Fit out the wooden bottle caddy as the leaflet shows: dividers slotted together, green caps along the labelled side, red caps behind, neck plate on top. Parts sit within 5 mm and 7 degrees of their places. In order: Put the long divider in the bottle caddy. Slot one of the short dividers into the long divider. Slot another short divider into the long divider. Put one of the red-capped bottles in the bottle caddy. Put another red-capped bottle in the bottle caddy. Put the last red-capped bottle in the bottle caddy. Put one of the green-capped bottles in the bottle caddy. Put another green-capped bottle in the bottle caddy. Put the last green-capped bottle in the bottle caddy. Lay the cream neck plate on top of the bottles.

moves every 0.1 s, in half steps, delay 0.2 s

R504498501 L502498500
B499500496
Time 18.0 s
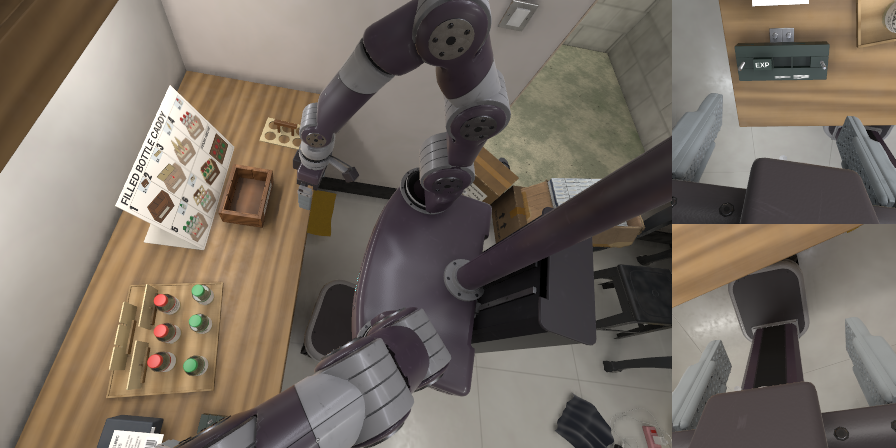C565 R506673350501600500532500595094e543557347 L441692202500600500532500595094e485586224

R502498502 B498501486
L504496503 B496501472
B495502458
B493502445
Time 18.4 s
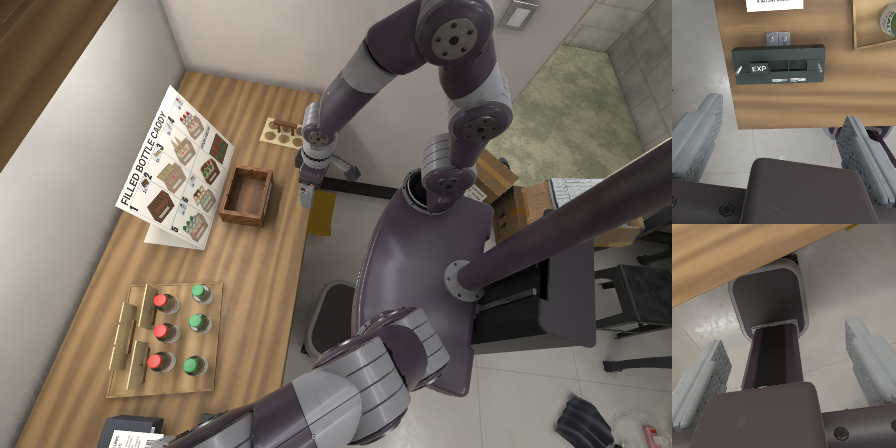C565 R509673352501600500536500593094e546557348 L438692206500600500535500594094e483586227

B492503435
R504500501 B491503429
B490503425
B490503423
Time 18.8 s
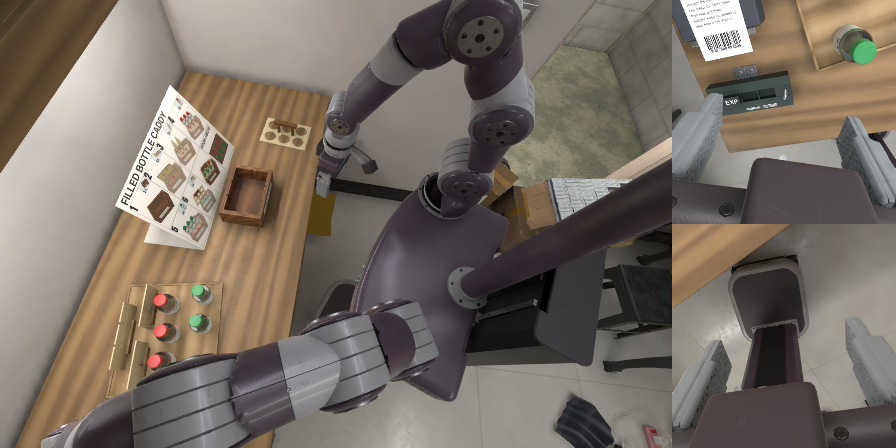C565 R525673362501600500554500584094e558557350 L426692233500600500554500584094e475586242

B490504425
B491504430
B492503438
B493502448
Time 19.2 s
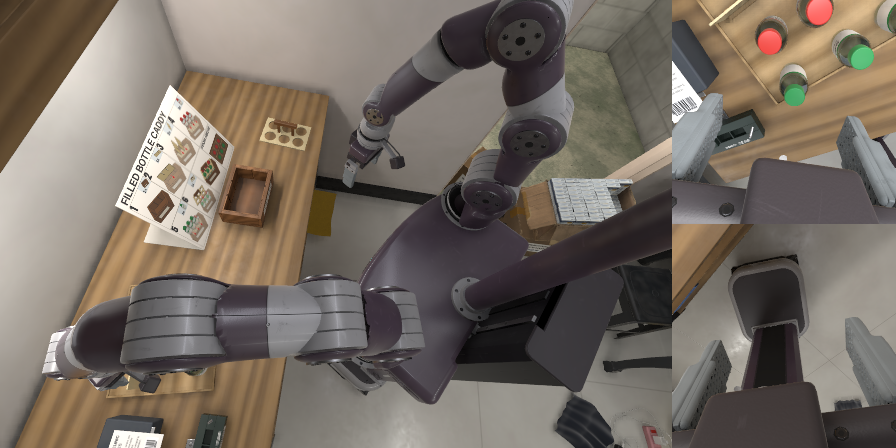C565 R542673367501600499569500573094e574557349 L420692260500600500569500573094e470586262

B495501460
B497501474
B498501488
B499502491
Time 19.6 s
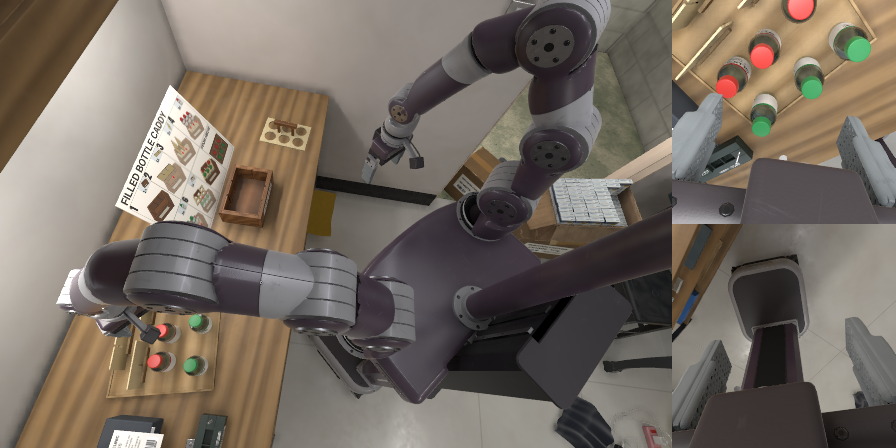C565 R553673369501600499577500564094e582557347 L419692277500600500577500564094e468586273

B500504481
B501507466
B502510453
B502512441
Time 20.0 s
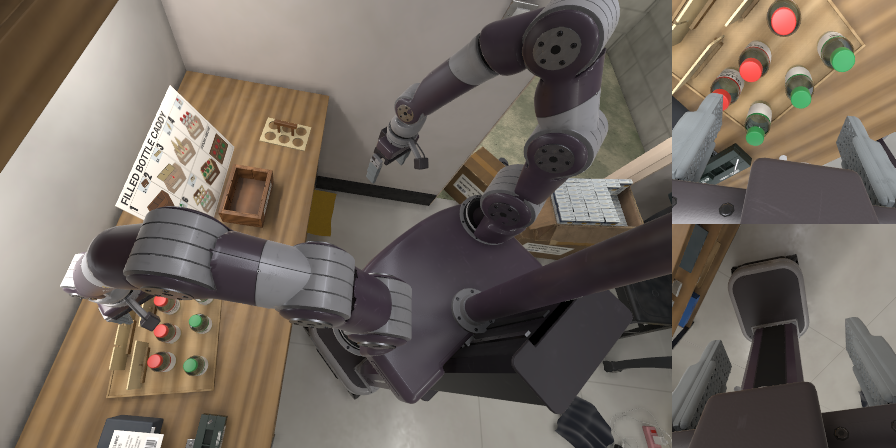C565 R556673369501600499581500559094e584557345 L417692285500600500581500559094e466586278

B502514432
B502515426
B502516424
B502515424
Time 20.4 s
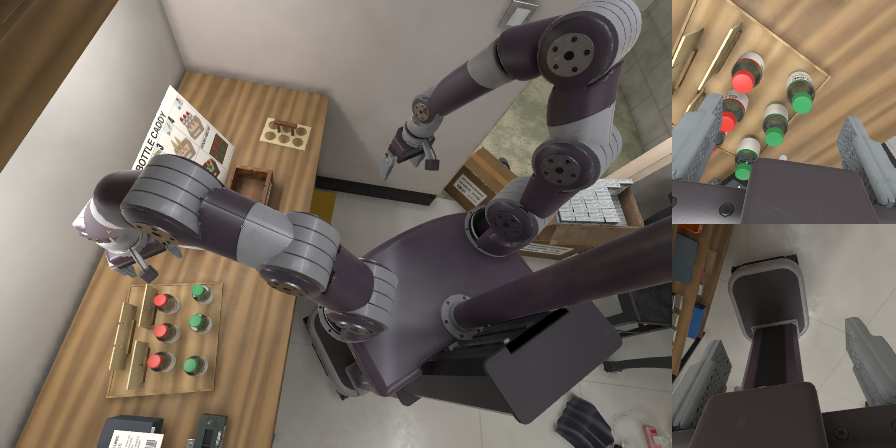C565 R567673370501600499590500543094e590557341 L415692313500600500590500543094e462586297

B502515427
B502514433
B501512442
B501509454
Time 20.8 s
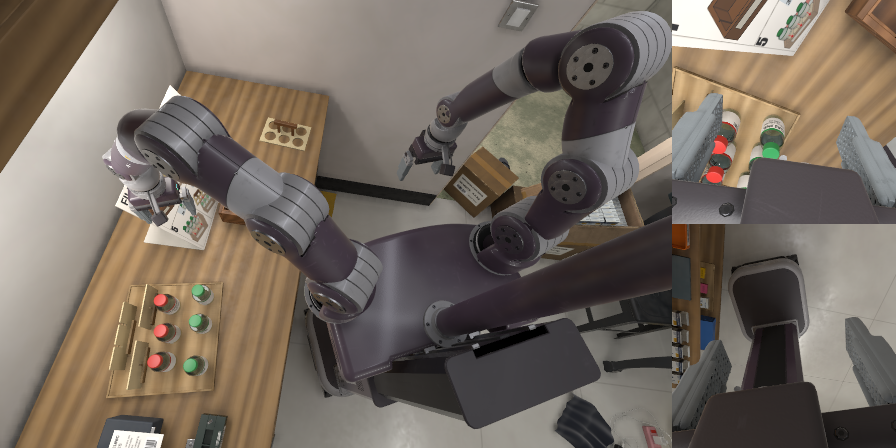C565 R579673367500600499597500523094e596557334 L419692344500600500597500523094e461586319

B501506467
B500504482
hold
hold
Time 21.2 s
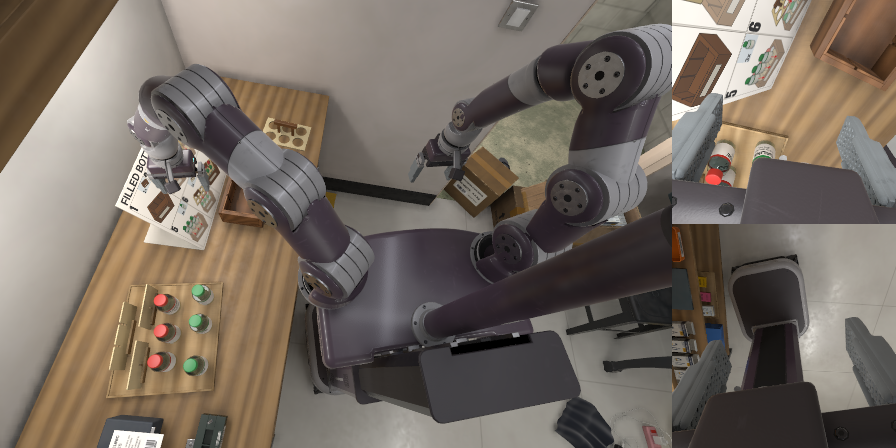C565 R585673365500600499599500513094e599557331 L423692359500600500599500513094e463586329

hold
hold
hold
L503502474
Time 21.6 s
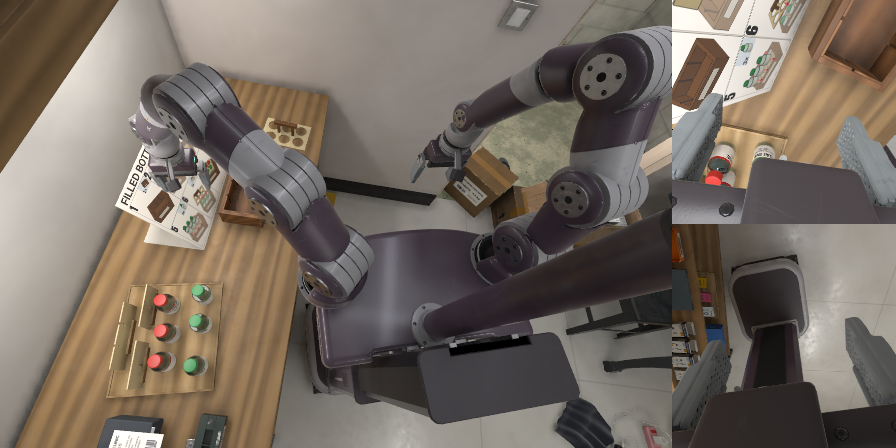C565 R585673365500600499599500513094e598557330 L423692359500600500599500513094e463586329

L499508447500500500493
L496514418500502500500
L493516401500502500495
L491520391500502500500
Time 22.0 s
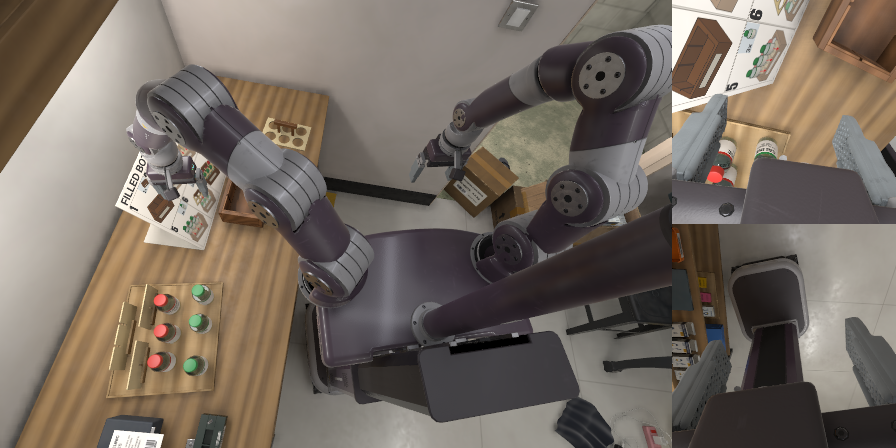C565 R585673365500600499599500513094e598557330 L422694349500600500599500512087e461585324

L485520390500502500494
L479522391
L472522394498502502494
L466522394498502502500
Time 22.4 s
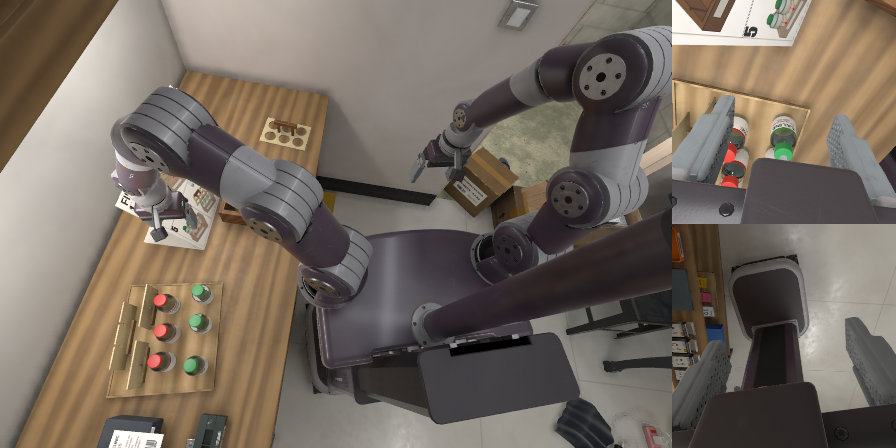C565 R585673365500600499599500513094e598557331 L418699327501600501599499511076e456585312

L457520397498502502493
L449520400
L444520403498502502494
L444520403500504500500
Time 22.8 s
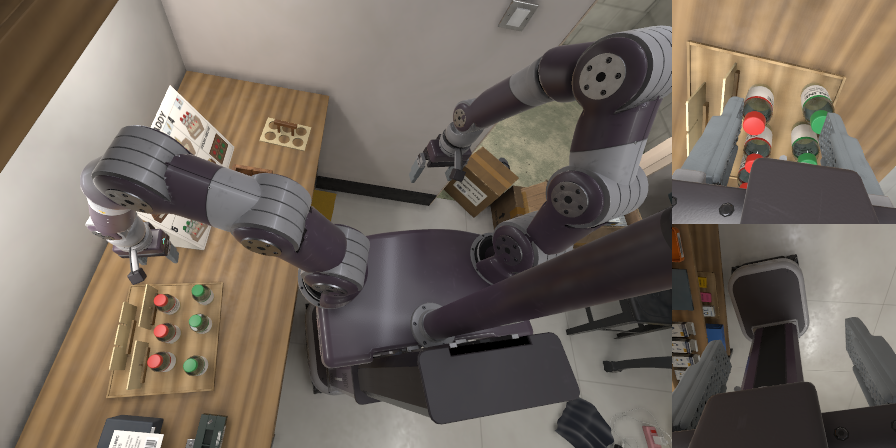C565 R585673365500600499599500513094e598557331 L409704306500600500600500510063e450589299

L446520403500504500495
L448522401
L451522400497502504495
L455522397
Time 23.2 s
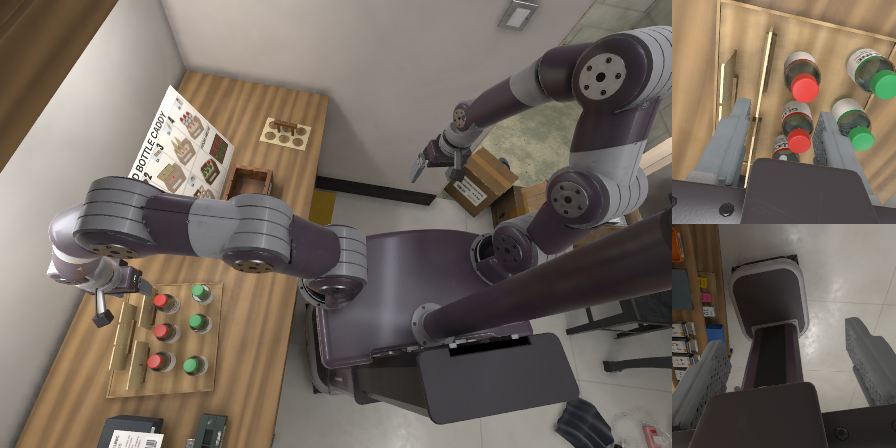C565 R585673365500600499599500513094e598557331 L398709286501600501600499508052e444599287

L457520397498502502496
L462518406
L470516419
L478512439
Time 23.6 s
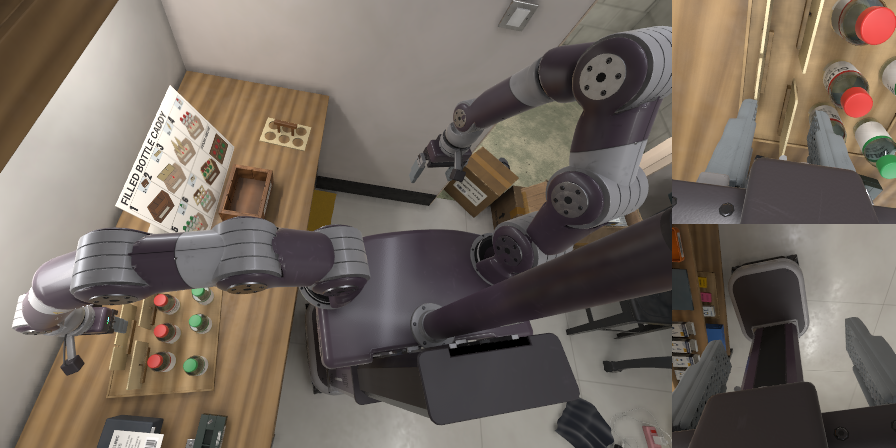C565 R585673365500600499599500513094e598557331 L388713265501600500600499506043e440610275

L485508461
L491502480
hold
hold
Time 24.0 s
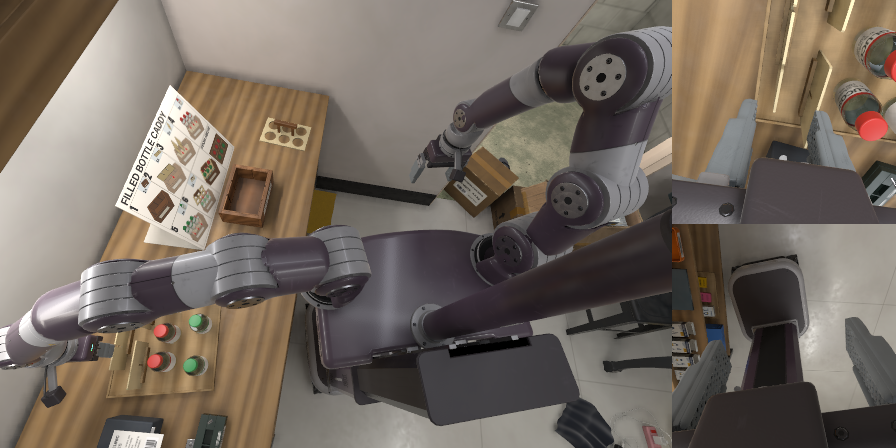C565 R585673365500600499599500513094e598557331 L385716256501600500600499506043e440617270

hold
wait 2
L504496501
hold
hold
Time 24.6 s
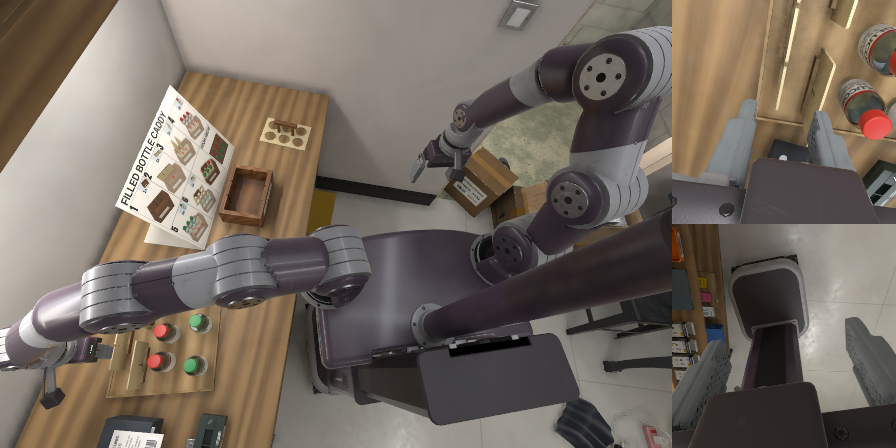C565 R585673365500600499599500513094e598557331 L385715256500600500600500506043e440617270

hold
L500514520500502500470
L497532540
L494552556
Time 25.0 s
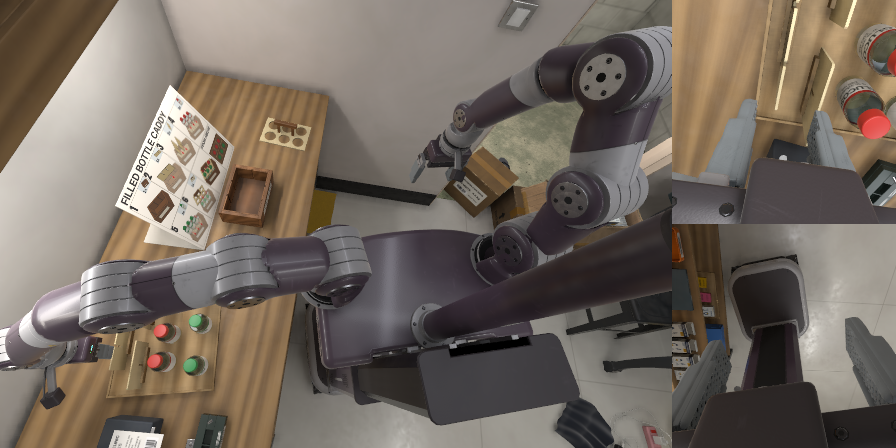C565 R585673365500600499599500513094e598557331 L385716257500600500600500506025e439618271

L494566558
L497570542502500500500
L501566518
L501554504
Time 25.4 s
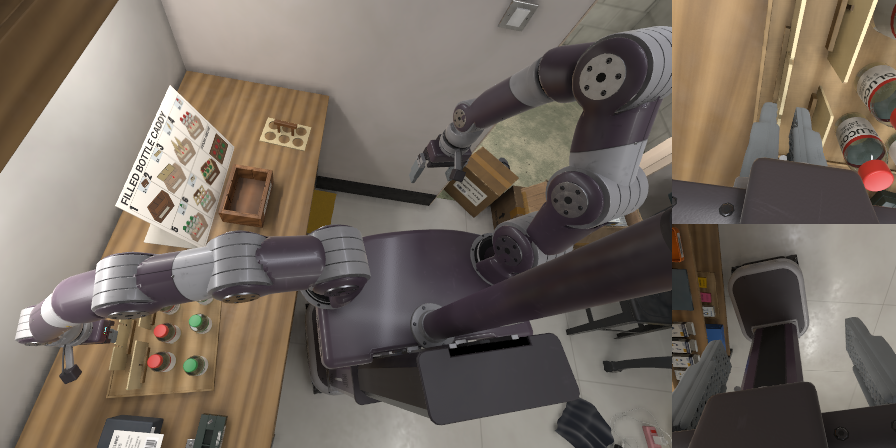C565 R585673365500600499599500513094e598557331 L383729268501600500600499505013e437629276

L502540500
L502520500
L502506500
hold
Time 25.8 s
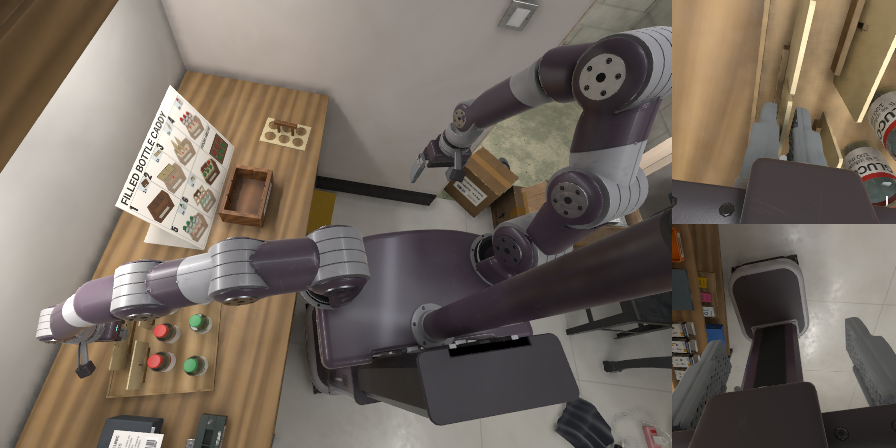C565 R585673365500600499599500513094e598557331 L383738269501600501600499505013e438638277

hold
L502498498500500502487
hold
L502496500500500500500
hold
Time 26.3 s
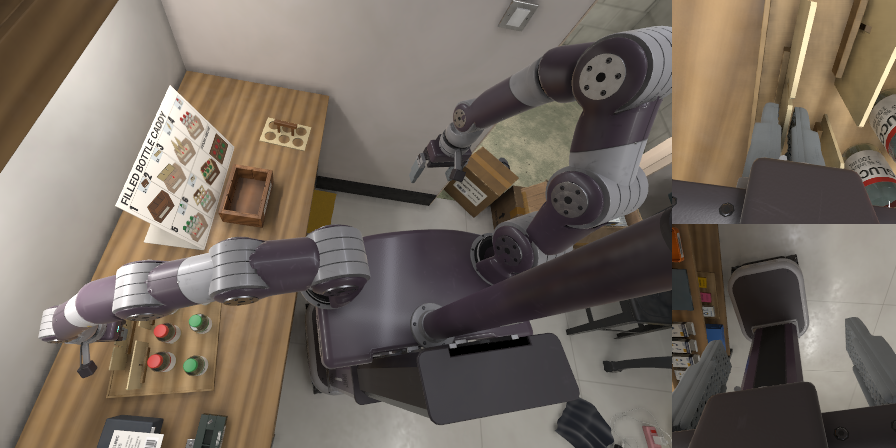C565 R585673365500600499599500513094e598557331 L383739268500600501600500505002e438638277

L502498500
hold
hold
L502476500
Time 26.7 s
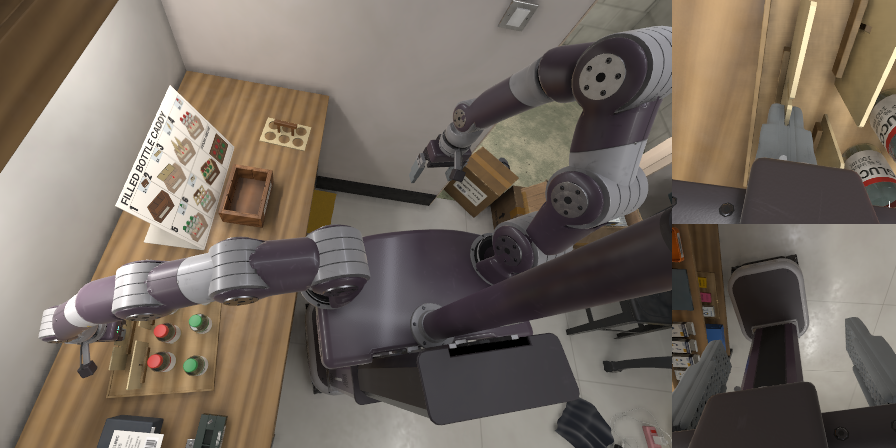C565 R585673365500600499599500513094e598557331 L383739269500600501600500505002e438638277

L502454500
L502430500
L504416501
L504406501
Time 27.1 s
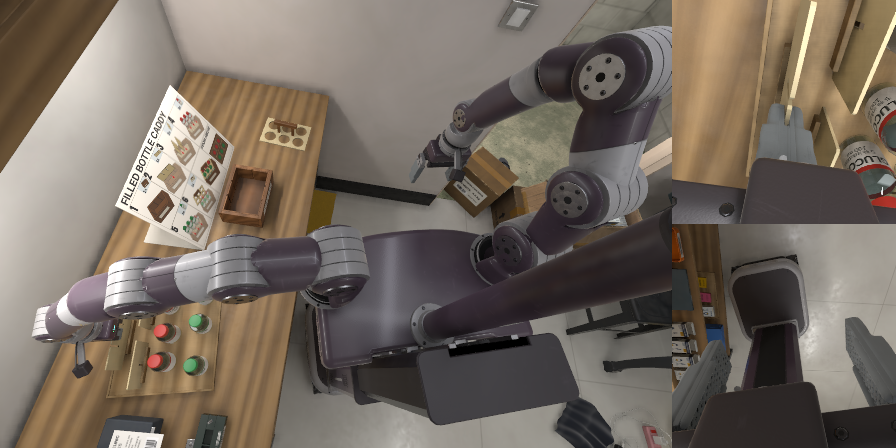C565 R585673365500600499599500513094e598557331 L383731269500600500600500505002e437630277

L508406501
L518418513500502498500
L534436528
L554462550500504498500
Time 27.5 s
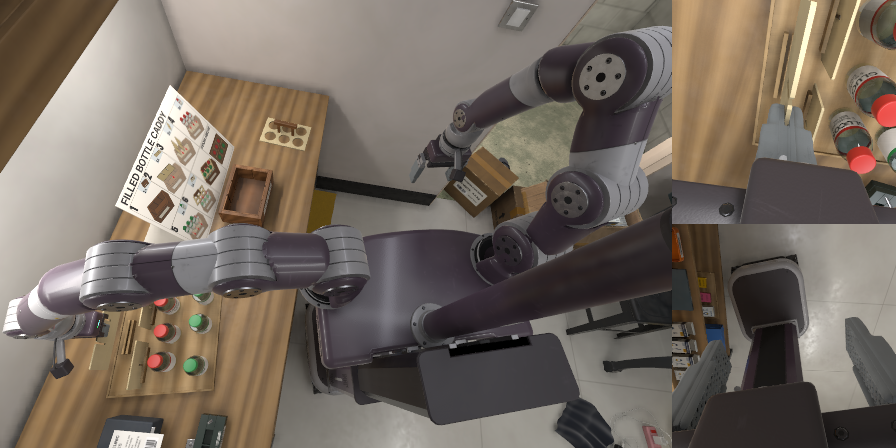C565 R585673365500600499599500513094e598557331 L385713270499600500600501505002e439612278

L571484567
L579496579500504498500
L581498581500504498500
L579498583500504498500
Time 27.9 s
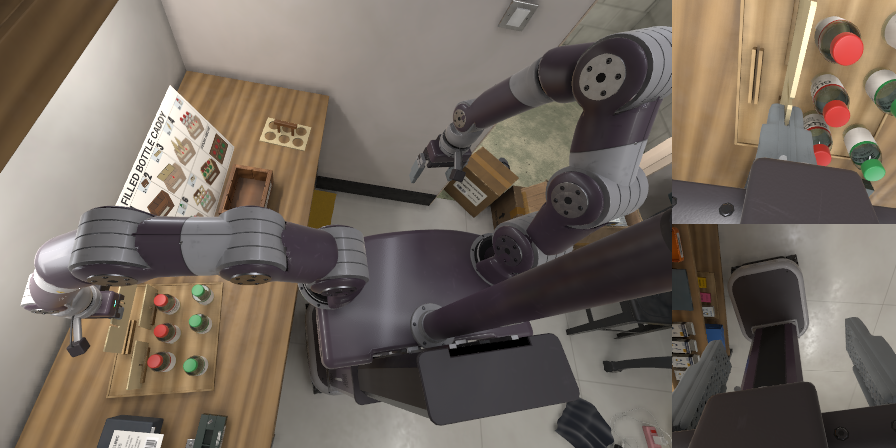C565 R585673365500600499599500513094e598557331 L397708282499600500600501503002e444598285

L576498585502504498500
L576498587
L574498588500504498500
L569498589500504500500
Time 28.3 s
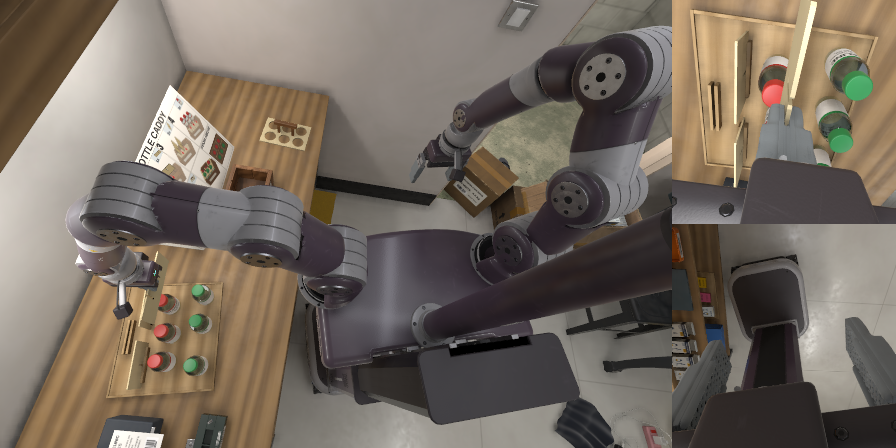C565 R585673365500600499599500513094e598557331 L413708299500600500600500500002e450591296

L567498591502504500500
L564500595502504498500
L560500596502504498500
L558498598500506498500
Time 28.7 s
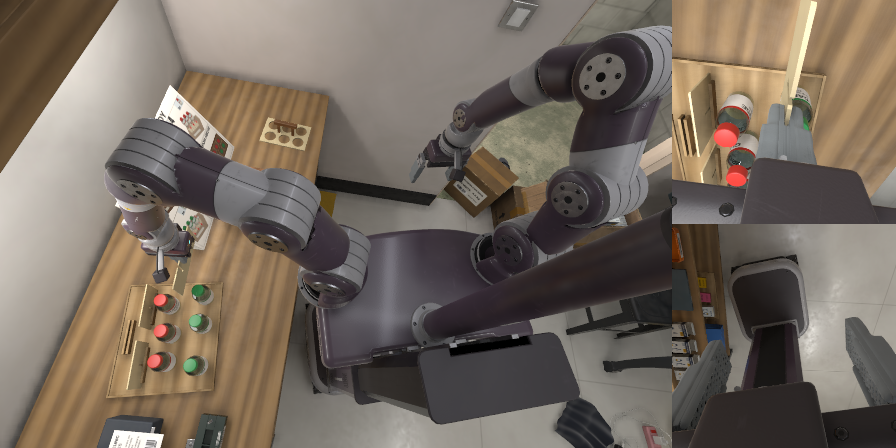C565 R585673365500600499599500513094e598557331 L428708321499600500600501497002e456587309

L554498599
L551498600502504498500
L549498602502504498500
L544498605502504500500
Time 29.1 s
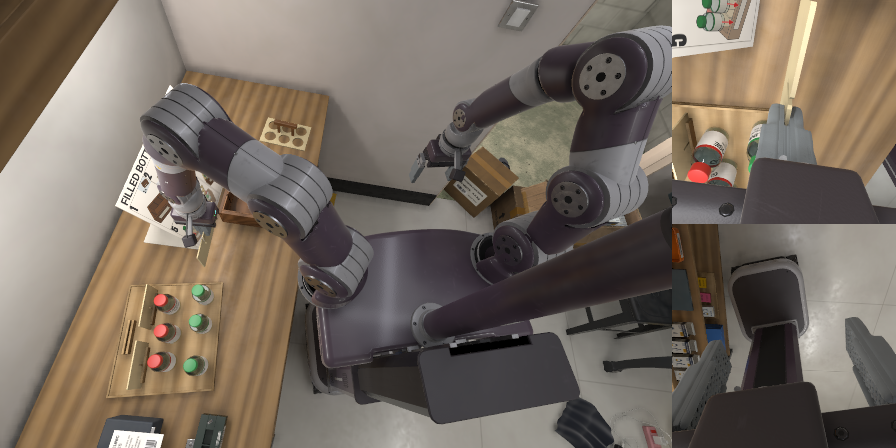C565 R585673365500600499599500513094e598557331 L438708339500600500600500494002e463587323

L542498605502504500500
L540498607502504498500
L538498606502504498500
L534498604
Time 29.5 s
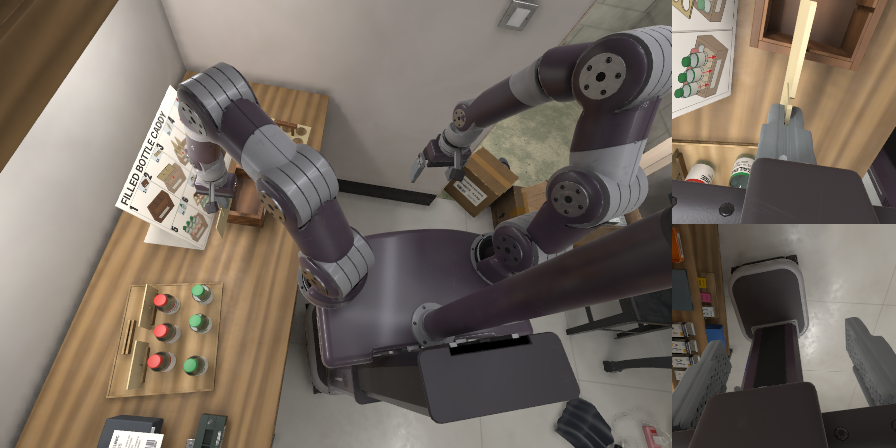C565 R585673365500600499599500513094e598557331 L447708363500600499600500491002e470589336

L531502599502504500500
L525520578
L517538552502504500500
L508544526
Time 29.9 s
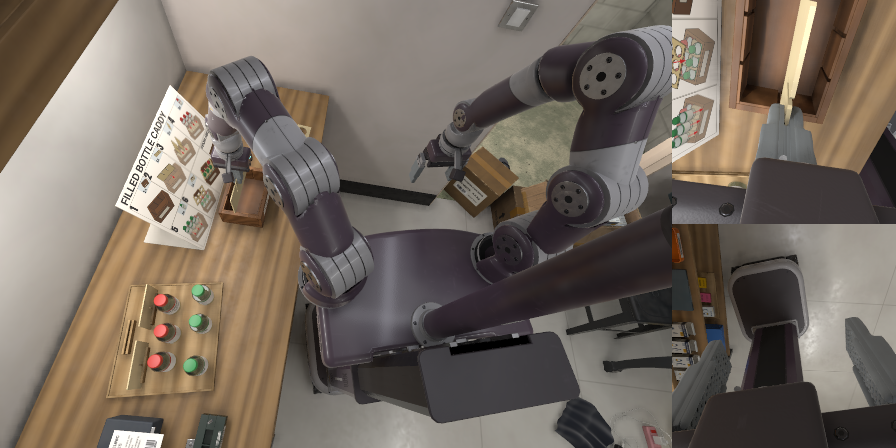C565 R585673365500600499599500513094e598557330 L453710380500600499599500489002e476596346

L503538509
L502522500
L502506498
hold
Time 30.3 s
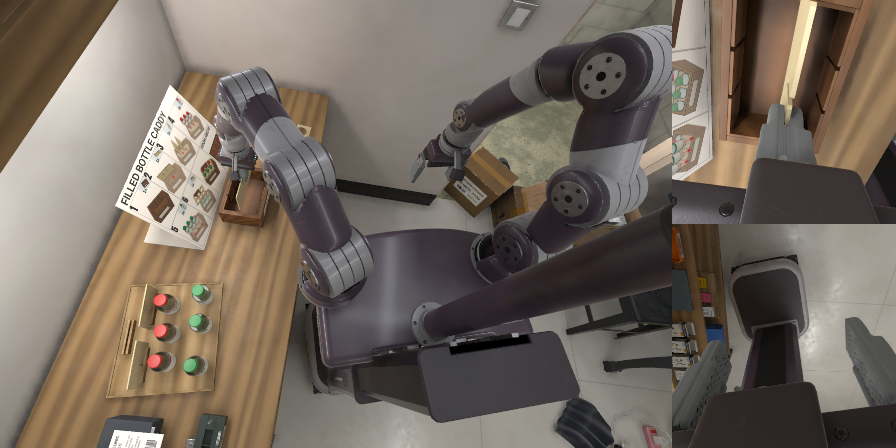C565 R585673365500600499599500513094e598557330 L453718384500600500599500488002e476603350

hold
hold
hold
L503498496
hold
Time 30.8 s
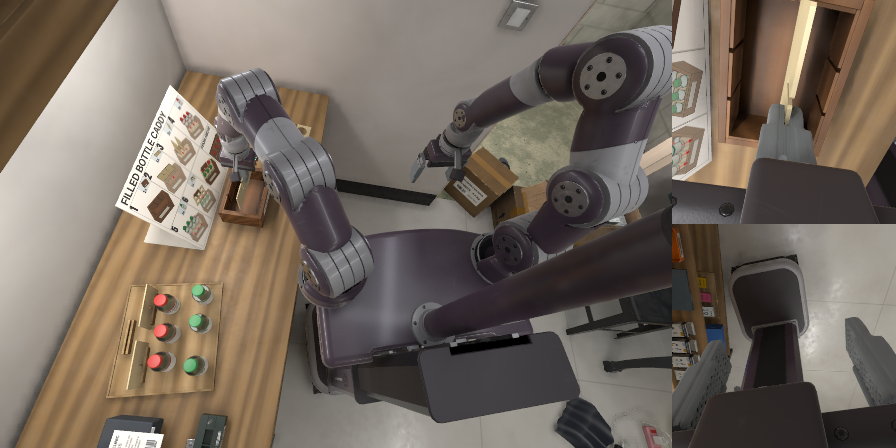C565 R585673365500600499599500513094e598557330 L453718384500600500599500488002e476603350

hold
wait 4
L500498498
L498502500
L496504501
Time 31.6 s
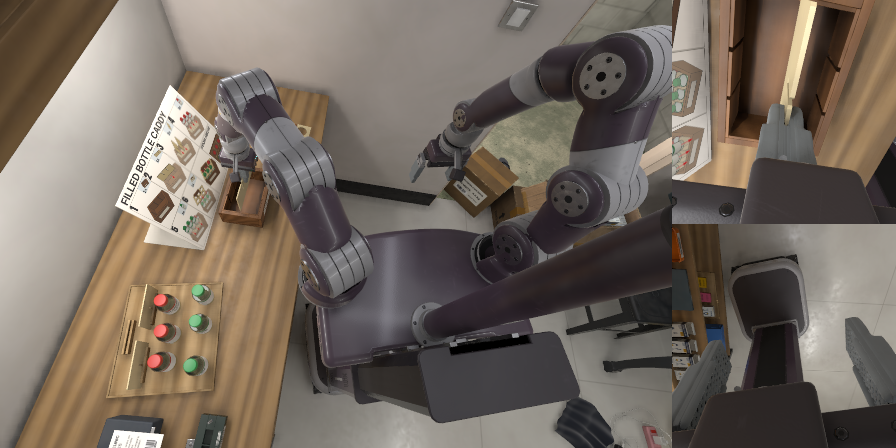C565 R585673365500600499599500513094e598557330 L454718383500600500599500488002e476603350

L498506500
L500508498502500500500
L502510498
L502508498
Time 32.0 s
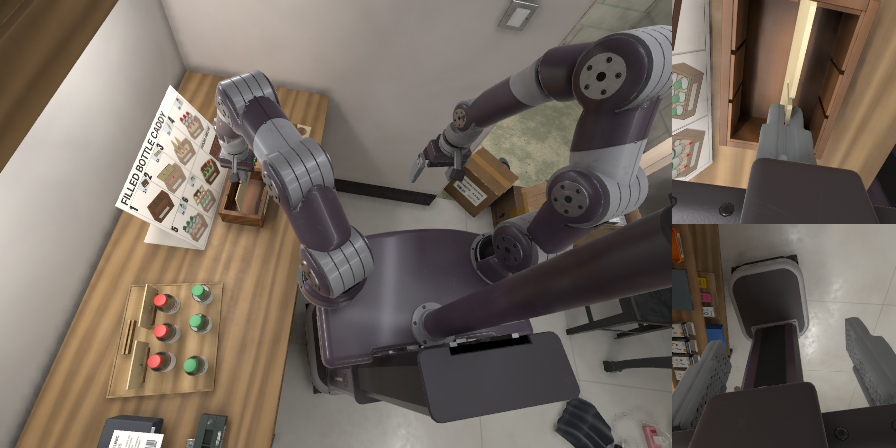C565 R585673365500600499599500513094e598557330 L453720384500600500599500488002e475604350

L502508498
L502510498
L502510498
L502508498
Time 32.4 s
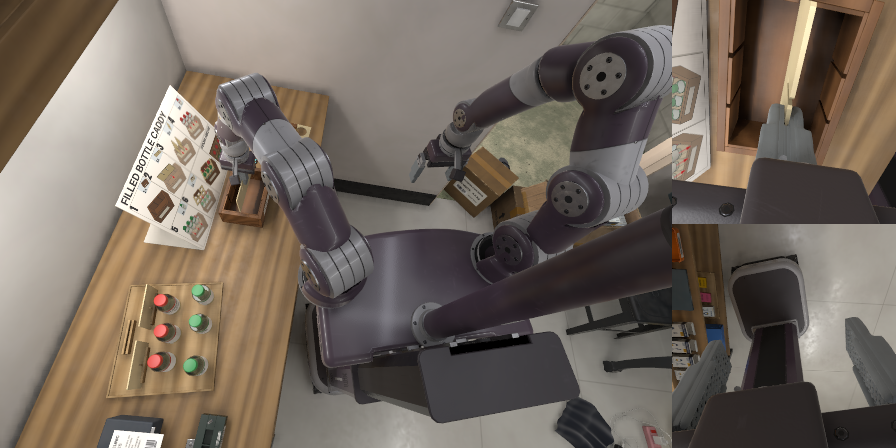C565 R585673365500600499599500513094e598557330 L453722384500600501599500488002e475607350

L500508498
L500508498
L502508498
L502508498
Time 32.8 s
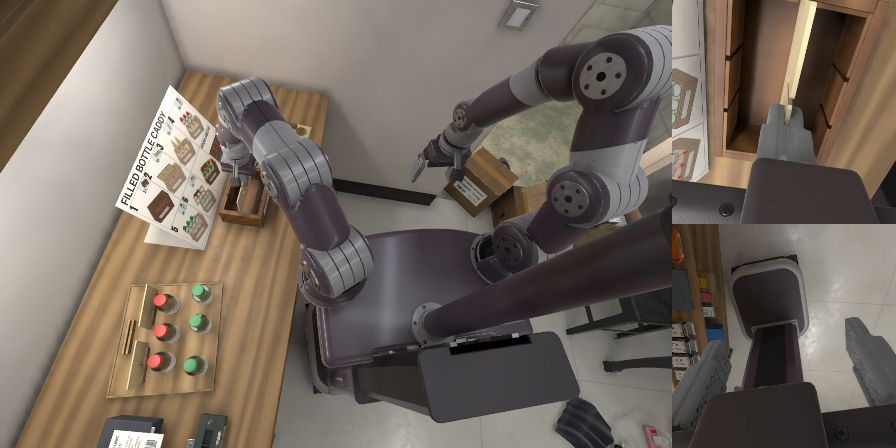C565 R585673365500600499599500513094e598557330 L453724384500600501599500488002e474608351

L502508498
L500508498
L502510498
L502510498
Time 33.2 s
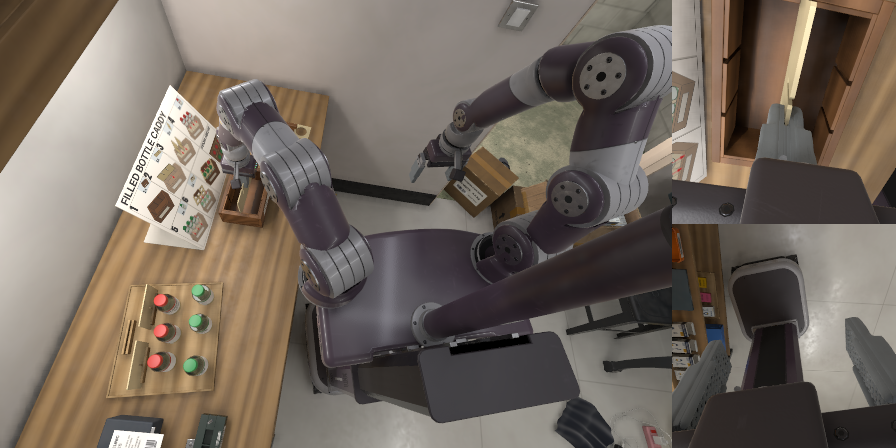C565 R585673365500600499599500513094e598557330 L453727384500600501599500488002e474610351

L502508500
L500508500
L502508498
L502494498
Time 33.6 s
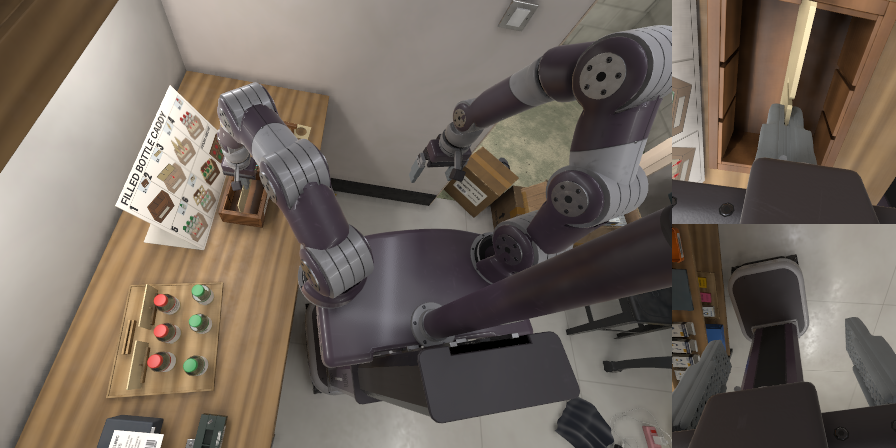C565 R585673365500600499599500513094e598557330 L453729384500600501599500488002e474613352

hold
hold
hold
hold
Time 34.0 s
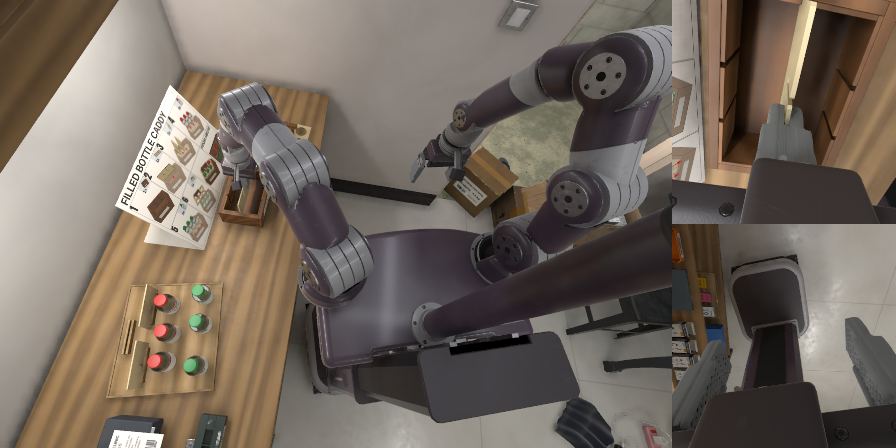C565 R585673365500600499599500513094e598557330 L453729384500600501599500488002e474612352

hold
L502500498
L502504498
L502506498
L502508498
L502508498
L500508498
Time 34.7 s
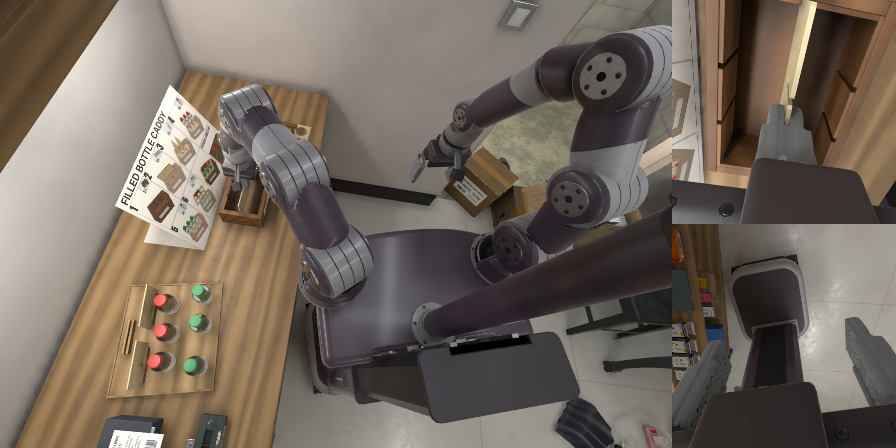C565 R585673365500600499599500513094e598557330 L453730384500600501599500488002e474614352

L500508498
L502508498
L503508496
L503508496
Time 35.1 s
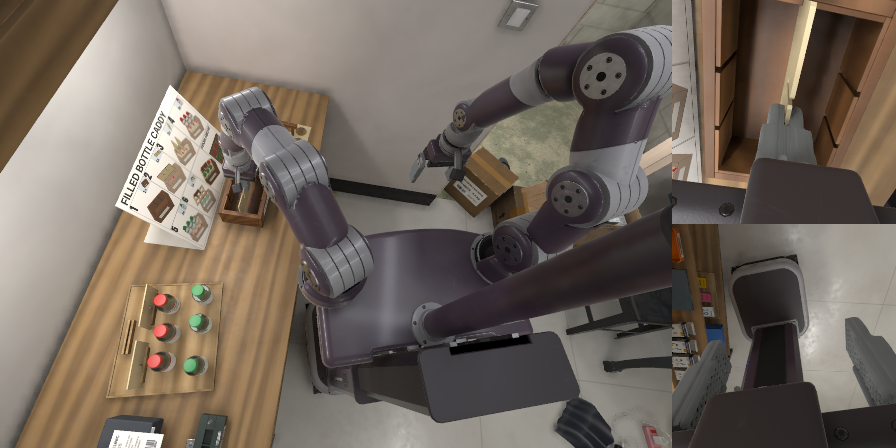C565 R585673365500600499599500513094e598557330 L453732384500600501599500488002e473616352

L500508498
L500506498
L502508498
L502508498
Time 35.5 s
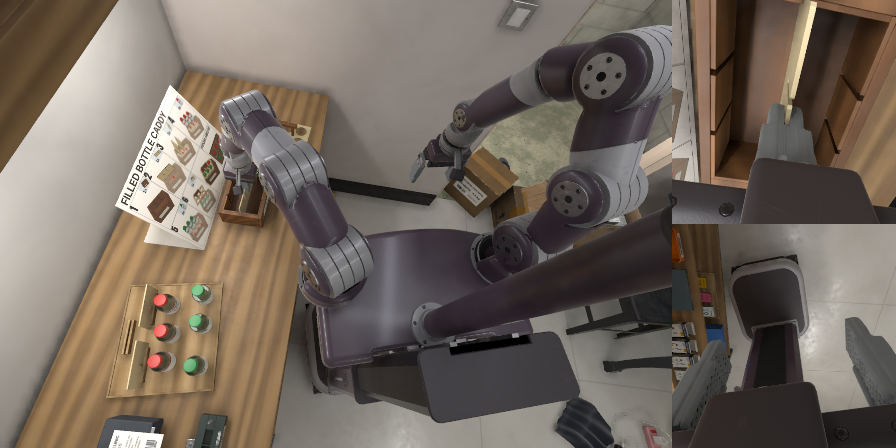C565 R585673365500600499599500513094e598557330 L453735384500600501599500488002e473618352

L502508498
L500508498
L502506498
hold
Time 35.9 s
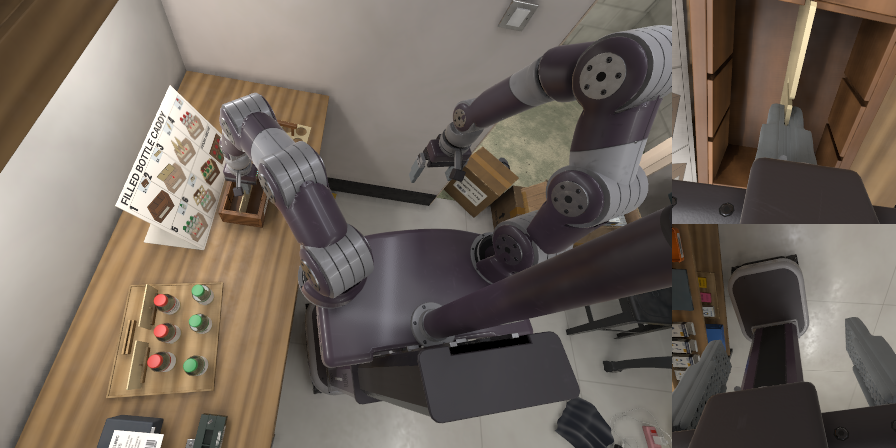C565 R585673365500600499599500513094e598557330 L453736384500600501599500488002e473619353

L502498498
hold
hold
hold
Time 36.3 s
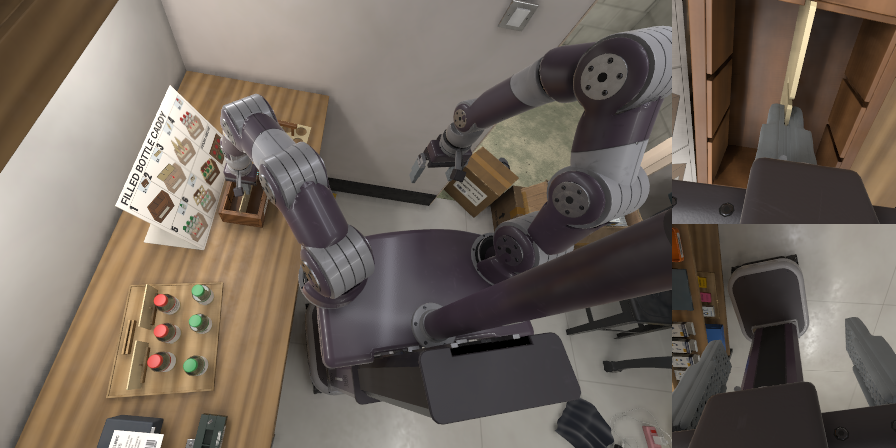C565 R585674365500600499599500513094e598557331 L453736384500600501599500488002e473619353

hold
hold
L500498498500500500514
hold
L502498498
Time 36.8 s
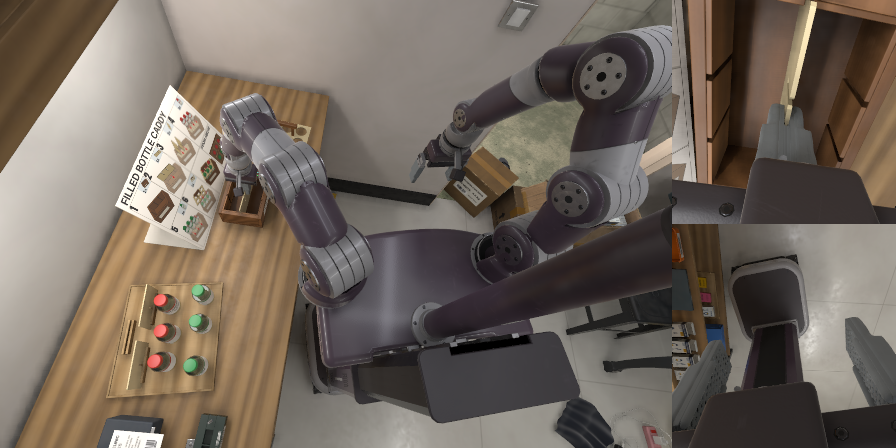C565 R585673365500600499599500513094e598557330 L453736384500600501599500488015e473619353

hold
hold
hold
L500472498
